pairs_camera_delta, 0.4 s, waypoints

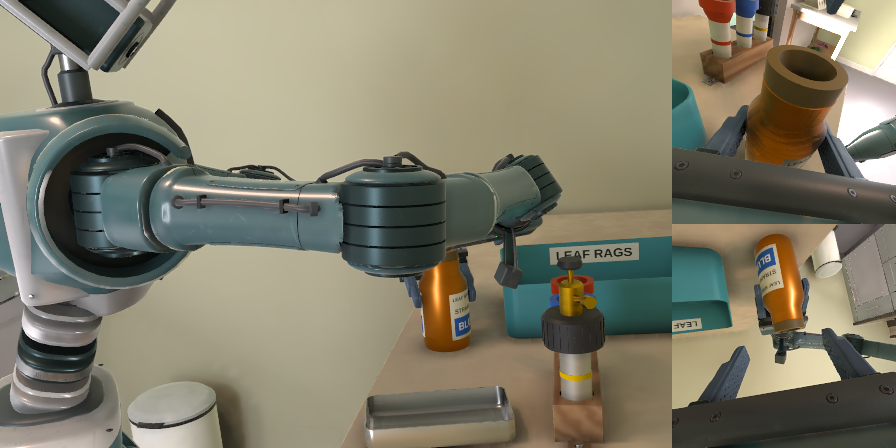R 183 25 1097, -17 32 93, -96 17 -23, 83. L 165 109 1206, 11 53 -84, -99 11 -5, 72. Base. Camera 1280, -11 -97 -21

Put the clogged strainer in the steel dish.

R: position x=-24 y=-1 z=+75 rotation rx=+19.2 ry=-1.7 rz=+5.6 | L: position x=+0 y=+0 z=+0 rotation rx=+0.0 ry=-0.1 rz=-0.1 grip=-10 | base forward=+0 left=+0 turn_left=+0.0
